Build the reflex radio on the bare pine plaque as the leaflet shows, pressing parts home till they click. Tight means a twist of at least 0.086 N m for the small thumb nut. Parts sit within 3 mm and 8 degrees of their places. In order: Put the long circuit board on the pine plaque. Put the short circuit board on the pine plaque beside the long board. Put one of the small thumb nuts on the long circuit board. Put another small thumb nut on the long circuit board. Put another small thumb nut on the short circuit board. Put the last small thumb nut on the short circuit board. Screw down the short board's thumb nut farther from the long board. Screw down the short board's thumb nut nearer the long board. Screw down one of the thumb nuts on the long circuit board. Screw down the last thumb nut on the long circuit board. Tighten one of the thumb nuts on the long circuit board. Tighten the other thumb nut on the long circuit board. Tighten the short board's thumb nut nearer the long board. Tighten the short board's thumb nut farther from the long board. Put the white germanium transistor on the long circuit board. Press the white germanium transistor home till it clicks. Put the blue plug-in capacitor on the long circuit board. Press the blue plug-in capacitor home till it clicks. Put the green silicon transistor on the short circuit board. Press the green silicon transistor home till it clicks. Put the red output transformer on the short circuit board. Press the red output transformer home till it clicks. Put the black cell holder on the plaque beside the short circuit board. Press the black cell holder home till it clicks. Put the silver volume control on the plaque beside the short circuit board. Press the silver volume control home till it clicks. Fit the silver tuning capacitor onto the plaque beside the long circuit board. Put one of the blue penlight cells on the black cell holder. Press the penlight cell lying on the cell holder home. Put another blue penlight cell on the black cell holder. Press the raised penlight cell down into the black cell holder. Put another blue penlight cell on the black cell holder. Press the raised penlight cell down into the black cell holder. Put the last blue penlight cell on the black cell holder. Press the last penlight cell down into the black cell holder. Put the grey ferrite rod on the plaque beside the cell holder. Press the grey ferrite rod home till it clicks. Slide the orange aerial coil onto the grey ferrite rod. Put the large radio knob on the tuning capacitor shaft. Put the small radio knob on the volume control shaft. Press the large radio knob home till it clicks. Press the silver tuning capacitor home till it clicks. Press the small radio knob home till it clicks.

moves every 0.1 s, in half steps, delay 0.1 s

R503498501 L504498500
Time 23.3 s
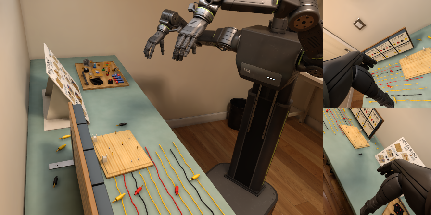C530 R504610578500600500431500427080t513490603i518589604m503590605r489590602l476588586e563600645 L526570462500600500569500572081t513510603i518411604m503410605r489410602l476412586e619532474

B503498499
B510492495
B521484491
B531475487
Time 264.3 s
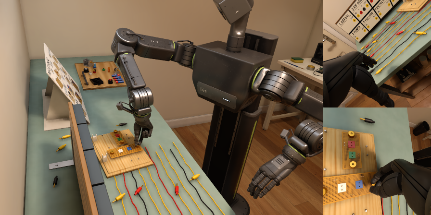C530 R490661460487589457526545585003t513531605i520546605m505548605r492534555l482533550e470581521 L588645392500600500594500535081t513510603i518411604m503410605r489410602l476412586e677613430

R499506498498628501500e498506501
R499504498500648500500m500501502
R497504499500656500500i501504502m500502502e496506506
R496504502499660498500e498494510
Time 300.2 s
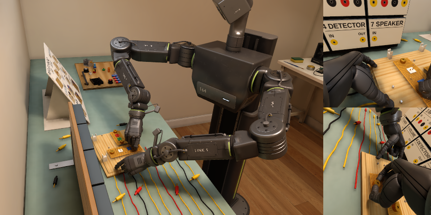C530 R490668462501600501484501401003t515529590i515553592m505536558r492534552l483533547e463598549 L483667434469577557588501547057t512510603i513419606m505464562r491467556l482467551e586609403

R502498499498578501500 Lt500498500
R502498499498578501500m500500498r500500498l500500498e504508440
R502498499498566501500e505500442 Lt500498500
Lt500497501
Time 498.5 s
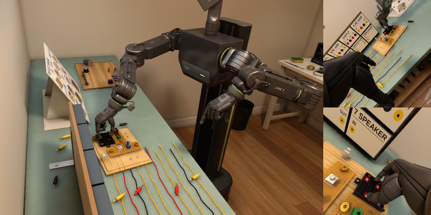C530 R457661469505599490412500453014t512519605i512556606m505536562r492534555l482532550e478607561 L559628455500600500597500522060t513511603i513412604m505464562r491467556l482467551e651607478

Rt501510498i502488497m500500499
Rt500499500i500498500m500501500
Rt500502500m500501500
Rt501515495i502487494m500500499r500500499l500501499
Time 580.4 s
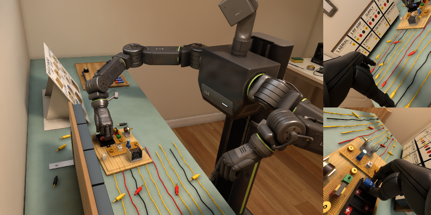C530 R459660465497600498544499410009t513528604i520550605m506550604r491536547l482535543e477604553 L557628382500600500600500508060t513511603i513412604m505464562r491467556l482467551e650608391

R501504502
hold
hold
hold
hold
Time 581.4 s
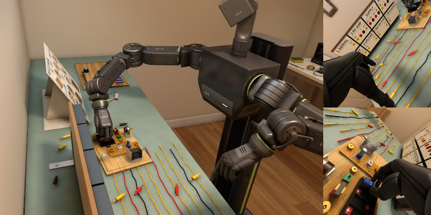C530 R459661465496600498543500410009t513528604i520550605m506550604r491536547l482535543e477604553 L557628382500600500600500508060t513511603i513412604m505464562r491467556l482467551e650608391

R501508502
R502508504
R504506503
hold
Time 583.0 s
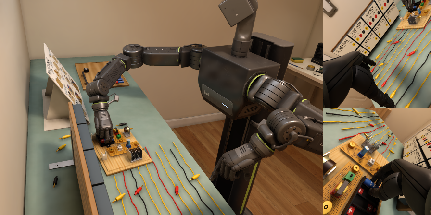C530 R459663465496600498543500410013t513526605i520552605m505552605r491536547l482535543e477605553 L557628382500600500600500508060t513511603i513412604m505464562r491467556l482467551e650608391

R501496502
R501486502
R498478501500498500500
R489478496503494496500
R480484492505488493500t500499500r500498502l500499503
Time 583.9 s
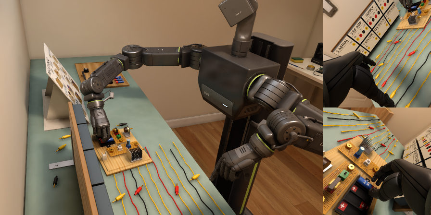C530 R457660464500600500548500412014t513526605i520553605m506553605r491534551l482533547e477605548 L556628382500600500600500508060t513511603i513412604m505464562r491467556l482467551e650608391

Rr500500502l500500501
Rl500500501
hold
Rr500500502l500500501
Rt500504500i500497500m500497500l501499502
Rt500505500i500496500m500496500
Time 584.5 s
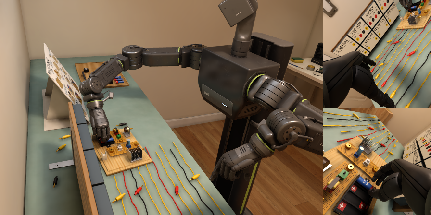C530 R457660464500600500548500412015t513526605i520553605m506553605r491534555l481534549e477605548 L557628382500600500600500508060t513511603i513412604m505464562r491467556l482467551e650608391

Rt500505500i500496500m500496500
Rt500503499i500499500m500499500
Rt502518493i498492497m499492496r500500498l500500499
Rt500501500i500499500m500499500r500500499l500500499
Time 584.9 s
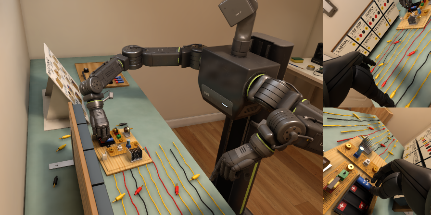C530 R457660464500600500548500412005t513531604i520549605m505549605r491534556l482533550e477605548 L557628382500600500600500508060t513511603i513412604m505464562r491467556l482467551e650608391

Rt501513495i499493498m499494497r500500499
Rt501509496m500496498r500500497l501500498
R501500502t499494502i500502501m500502502r500500499l501500500
R502508504i500502501m501503502r500500501l500500501
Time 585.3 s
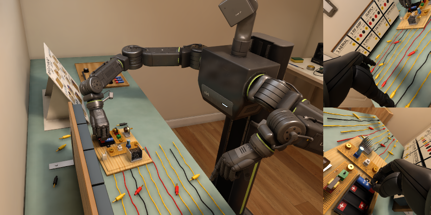C530 R457660464500600500548500412000t513540601i520546604m505545603r492534553l482533549e477605548 L557628382500600500600500508060t513511603i513412604m505464562r491467556l482467551e650608391

R502514504
R502518504r500500502
R502518504
R504522503
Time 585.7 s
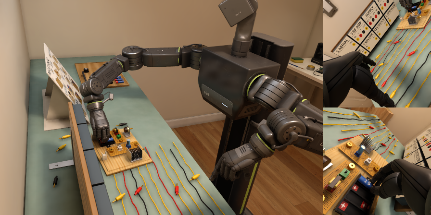C530 R457662464500600500548499412003t512532604i520547605m506548605r492534555l482533550e477606548 L557628382500600500600500508060t513511603i513412604m505464562r491467556l482467551e650608391

R502524504t501499500
R502526504m499499501
R502524504
R502522504t502502500
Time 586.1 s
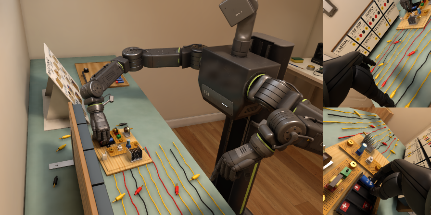C530 R457664464500600499548499412008t511527605i520549606m505547605r492534556l482533550e477607548 L557628382500600500600500508060t513511603i513412604m505464562r491467556l482467551e650608391

R500514504t502504500i500498500
R498494505t503506499e497490495
R499476507t503508499i501498500
R507468510t503508498m501500501
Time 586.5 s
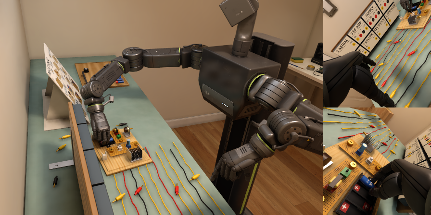C530 R457664464500600500548499412008t513528605i520549606m505548606r492534556l482533550e477606548 L557629382500600500600500508060t513511603i513412604m505464562r491467556l482467551e650607391

R518468514t502508498i500497499
R531478518t500502499
R534492519t499498500i499501499m500500499
R525510514t498497501i499501500
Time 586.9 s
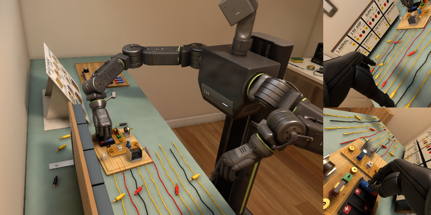C530 R460660466500600500548500412000t514534604i520546605m506547606r492534556l482533550e477604551 L557628382500600500600500508060t513511603i513412604m505464562r491467556l482467551e650607391

R513520509
R504526505
R504526503
R502526504
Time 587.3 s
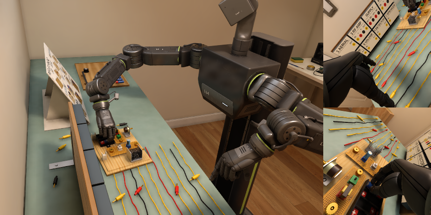C530 R462662467500600500548499412003t513531605i519547605m505548605r492534556l482533550e477605553 L557628382500600500600500508060t513511603i513412604m505464562r491467556l482467551e650607391

R502528504
R499524503i501500500
hold
R499522503
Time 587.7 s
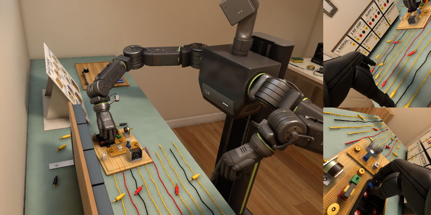C530 R462664467500600499548499412006t512529605i520547605m505548605r492534556l482533550e477607553 L557628382500600500600500508060t513511603i513412604m505464562r491467556l482467551e650607391

R499516503t500504499
R500498504i500501501
R497480504503498501500t500505498e497482499
R488464499t500506498e496476493
R478452491m499499500e497472484
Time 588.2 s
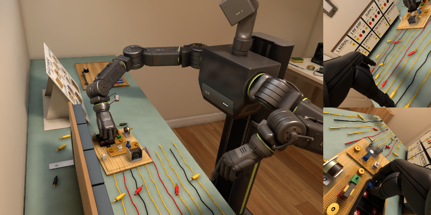C530 R462664467500600500548500412006t512529605i520548606m506548605r492534556l482533550e477606553 L557629382500600500600500508060t513511603i513412604m505464562r491467556l482467551e650607391

R464450482500500500500t500501500
R457458476t500498501
R464474482
R479486490m501500500
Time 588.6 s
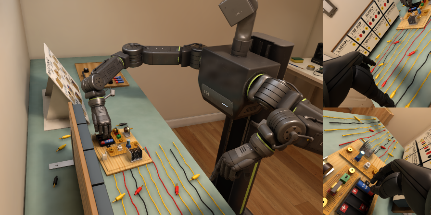C530 R456656464500600500548500412002t512532604i520548606m505547605r492534556l482533550e476602547 L557628382500600500600500508060t513511603i513412604m505464562r491467556l482467551e650608391

hold
hold
hold
hold
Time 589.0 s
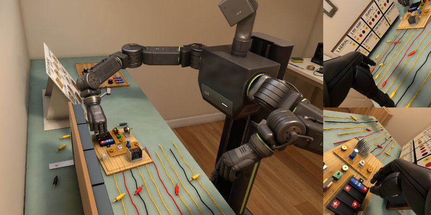C530 R455655463500600500548500412003t512531605i520548606m506547605r492534556l482533550e476602546 L557628382500600500600500508060t513511603i513412604m505464562r491467556l482467551e650608391

hold
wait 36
R499478525500512500500t500495500i500504500m500505500
R499458552500528500500t500492500i500508500m500508500
R495458598500552500500t500492500m500508500
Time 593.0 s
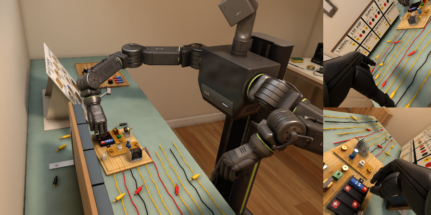C530 R455655463500600500547500412005t512531605i520548606m506548605r492534556l482533550e476602547 L557628382500600500600500508060t513511603i513412604m505464562r491467556l482467551e650608391

R495472634500570500500e533468662
R494490661500584500500e553474677
R495500672498590501500e573476676
R496504673497592499500
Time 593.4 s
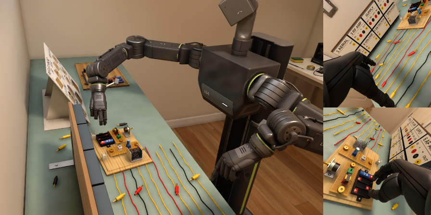C530 R453650484499600501510501400020t512523605i520556606m506556605r492534556l482533550e483596576 L557628382500600500600500508060t513511603i513412604m505464562r491467556l482467551e650607391

R497506671497592499500
R497504671499594498500
R495504672499594498500
R494506674500594500500
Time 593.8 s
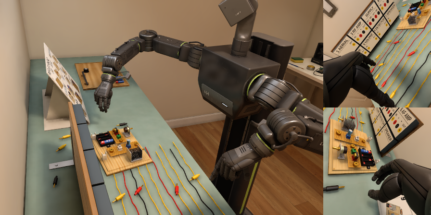C530 R452651508499600500466500406020t512523605i520556606m506556605r492534556l482533550e495596595 L557628382500600500600500508060t513511603i513412604m505464562r491467556l482467551e650608391

R493506675500594500500
R493506675502594499500
R493506675502594499500
R493506675502594499500e602514548
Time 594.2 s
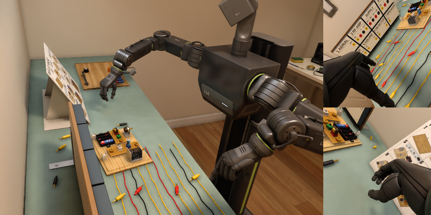C530 R451652535500600499425499434020t512523605i520556606m506556605r492534556l482533550e513599610 L557628382500600500600500508060t513511603i513412604m505464562r491467556l482467551e650608391

R493506675502594499500e592516537
R492506678502596499500e581514529
R492506678502596499500e568516520
R492506678502596499500
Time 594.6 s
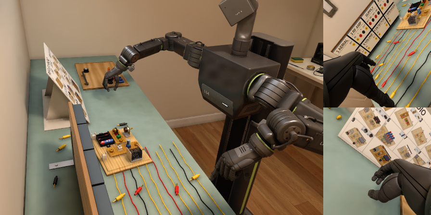C530 R449653562500600499402500479020t512523605i520556606m506556605r492534556l482533550e529602617 L557628382500600500600500508060t513511603i513412604m505464562r491467556l482467551e650607391

R493504677502596499500
R493506677502596499500
R493506677504596498500e513502503
R492506678504594498500e500502500
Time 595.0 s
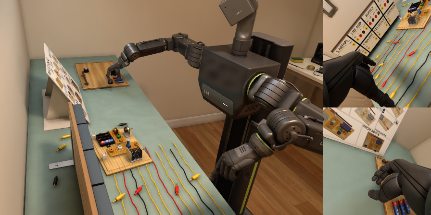C530 R448654589500600498405500530020t512523605i520556606m506556605r492534556l482533550e537603620 L557628382500600500600500508060t513511603i513412604m505464562r491467556l482467551e650607391

R493506677504594498500e483490497
R492506673502592499500e469472495
R494510664502588499500
R495520634503574501500
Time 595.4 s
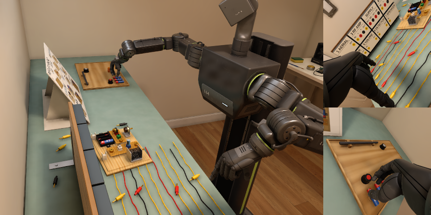C530 R447655617500600498431501573020t512523605i520556606m506556605r492534556l482533550e536602619 L557628383500600500600500508060t513511603i513412604m505464562r491467556l482467551e650607391

R496530600504556500500
R499528561504534500500
hold
hold
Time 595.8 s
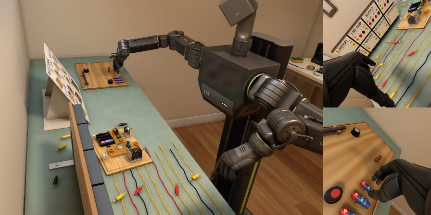C530 R446659635500600499460501591020t512523605i520556606m506556605r492534556l482533550e530600618 L556628383500600500600500508060t513511603i513412604m505464562r491467556l482467551e650608391

hold
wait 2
R500498500
hold
R500502500
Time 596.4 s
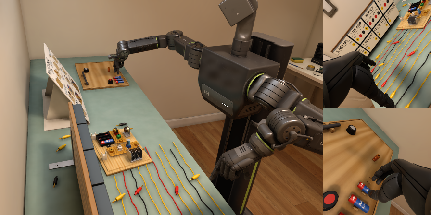C530 R446660636500600500462500593020t512523605i520556606m506556605r492534556l482533550e529600618 L556628383500600500600500508060t513511603i513412604m505464562r491467556l482467551e650608391

R500518500497502499500
R499534498497504499500
R499544498
R502542499
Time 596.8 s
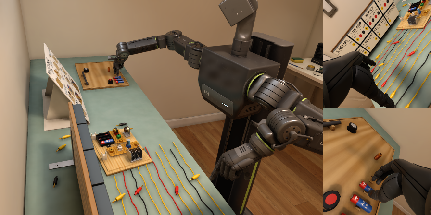C530 R445663636500600499463501593020t512523605i520556606m506556605r492534556l482533550e528600617 L557628383500600500600500508060t513511603i513412604m505464562r491467556l482467551e650608391

R502530499500502500500
hold
hold
hold
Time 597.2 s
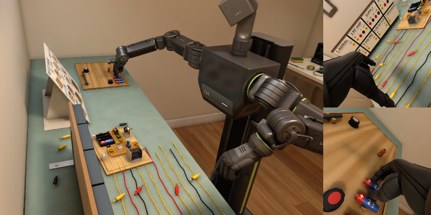C530 R445668636500600499464501593020t512523605i520556606m506556605r492534556l482533550e526600617 L556628383500600500600500508060t513511603i513412604m505464562r491467556l482467551e650608391

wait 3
R502498499
R504498498
hold
hold
R502498499
hold
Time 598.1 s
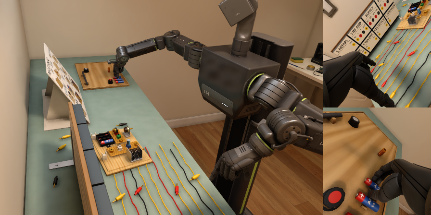C530 R445668636500600499464501593020t512523605i520556606m506556605r492534556l482533550e526600617 L556628383500600500600500508060t513511603i513412604m505464562r491467556l482467551e650608391

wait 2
Rt500505500i500494500m500496500
Rt500506500i500493500m500495500
Ri500493499m500495500
Rt500505500i500498499m500499500
Rt501503499i499496499m500498499
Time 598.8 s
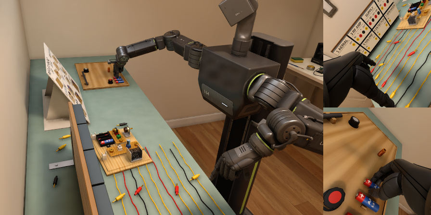C530 R445668636500600499464501593012t512527605i520550606m506553606r492534556l482533550e526600617 L556628383500600500600500508060t513511603i513412604m505464562r491467556l482467551e650608391

Rt501507498i499495499m499496498r500500499l500500499
Rt502511496i498492498m499494497r500500497l501500498
Rt502512496m499494498
Rt502512496i499492497m500493497l501501498
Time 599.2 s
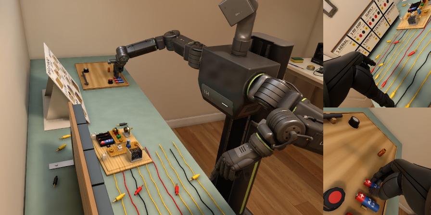C530 R445668636500600499464501593010t512529604i520550606m505552605r492534554l482533549e526600617 L556628383500600500600500508060t513511603i513412604m505464562r491467556l482467551e650608391

R502496499r500500498l501500498
R502486499r500500498
R502462499r500500498l500500498
R502446499
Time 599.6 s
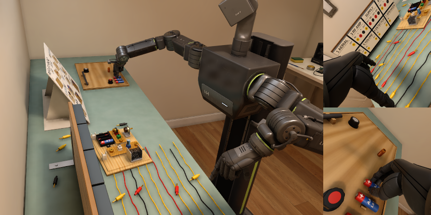C530 R445667636500600499464501593009t512528604i521549606m506551605r492534552l483533547e526600617 L556628383500600500600500508060t513511603i513412604m505464562r491467556l482467551e650608391

R502454499i498493498m499495498r500500498l500500498
R503472501
hold
Rr500501498l500501499
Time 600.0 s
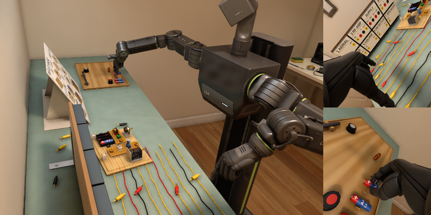C530 R445661636500600499464501593009t512528604i520549606m505551605r492533550l482533545e528599617 L557628382500600500600500508060t513511603i513412604m505464562r491467556l482467551e650608391

hold
R502498499
hold
Rr500501499l500501499
hold
R502484499
R502464499
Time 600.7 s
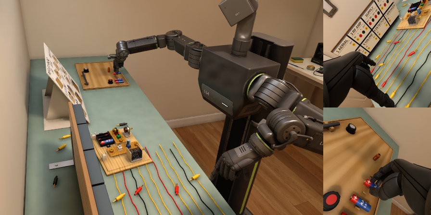C530 R445661636500600499464501593009t512528604i520549606m505551605r492535547l482535543e528599617 L556628383500600500600500508060t513511603i513412604m505464562r491467556l482467551e650608391

R502448499
R502444499e506486504
R502456499e504486503
R503472501e504488503
